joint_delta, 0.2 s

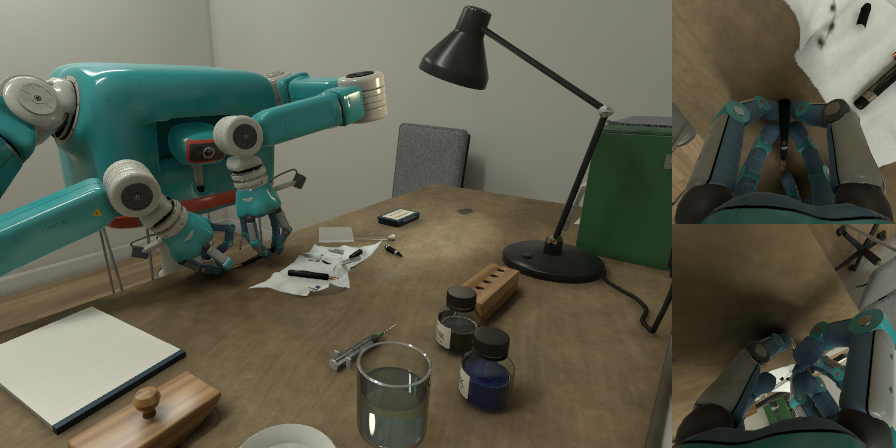R joints 32 50 -39 136 71 -72 -16, 316 -104 11, 2 63 -78, 3 78 63, 6, tips 0 0 123, 19 0 91, 0 20 91, -19 0 91. L joints 97 15 -84 102 -95 90 129, 346 -17 26, 12 18 -98, 91 37 17, 15, tips 0 14 122, 13 0 121, 0 -14 122, -14 0 122. Torso joints 309. Camera 930 -500 315, -63 72 -31, 75 66 -1

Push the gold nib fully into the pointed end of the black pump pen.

R500500500500500500500501t500500500i500500500m500500500r500500501 L498500502505506505536485t500495497i492500496m499507497r506500497
